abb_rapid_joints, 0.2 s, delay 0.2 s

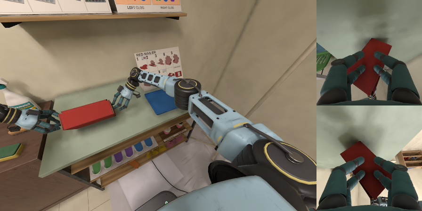R joints 84 15 -94 37 -44 70 12, 633 -28 105, -1 70 -72, -100 3 4, 20, tips 19 -18 131, 19 18 131, -19 18 131, -19 -18 131. L joints 93 36 -108 45 -42 72 -6, 641 256 110, 12 -57 -81, 99 -2 16, 21, tips 19 18 131, 19 -19 131, -19 -17 131, -19 19 132. Torso joints 652. Base. Head -29 45. Camera 128 -18 548, 62 -36 -70, -48 -87 2
T_ROB_R: MoveAbsJ [84.2,15.4,-93.7,36.6,-44.4,70.1,12.4], vmax, fine, tool0;
T_ROB_R: g_MoveTo 19.8;
T_ROB_R: Set_thumb [18.6,-18.1,130.8];
T_ROB_R: Set_index [18.6,17.9,130.8];
T_ROB_R: Set_middle [-18.6,18.2,131.3];
T_ROB_R: Set_ring [-18.6,-18.3,131.2];
T_ROB_L: MoveAbsJ [93.5,36.1,-107.7,44.9,-42.1,71.5,-5.5], vmax, fine, tool0;
T_ROB_L: g_MoveTo 20.7;
T_ROB_L: Set_thumb [18.6,18.3,131.3];
T_ROB_L: Set_index [18.6,-18.6,131.5];
T_ROB_L: Set_middle [-18.6,-16.8,131.0];
T_ROB_L: Set_ring [-18.6,18.9,131.7];
Set_torso [652.2];
Set_base [0.0,0.0,0.0];
Set_head [-29.0,44.5];

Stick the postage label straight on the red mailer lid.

T_ROB_R: MoveAbsJ [84.5,22.7,-94.7,51.7,-46.8,60.7,14.7], vmax, fine, tool0;
T_ROB_R: g_MoveTo 20.2;
T_ROB_R: Set_thumb [18.6,-18.2,130.9];
T_ROB_R: Set_index [18.6,17.6,130.8];
T_ROB_R: Set_middle [-18.6,19.4,131.3];
T_ROB_R: Set_ring [-18.6,-19.6,131.5];
T_ROB_L: MoveAbsJ [94.6,42.5,-107.9,56.9,-44.2,63.8,-5.0], vmax, fine, tool0;
T_ROB_L: g_MoveTo 20.5;
T_ROB_L: Set_thumb [18.6,18.1,131.4];
T_ROB_L: Set_index [18.6,-18.4,131.4];
T_ROB_L: Set_middle [-18.6,-20.0,132.0];
T_ROB_L: Set_ring [-18.6,15.8,130.7];
Set_base [0.2,0.0,0.0];
Set_head [-28.8,44.6];
